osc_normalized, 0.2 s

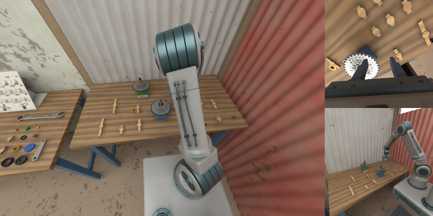R 511 -6 167, -9 7 -99, -53 -85 -1, 54. Base. Head -7 52. Camera -2 141 731, 61 -7 -79, -12 -99 0

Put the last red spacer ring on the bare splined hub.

[0.052, -0.266, -0.076, -0.019, -0.025, 0.150, 0.02, 0.000, 0.000, 0.000, 0.000, 0.000]
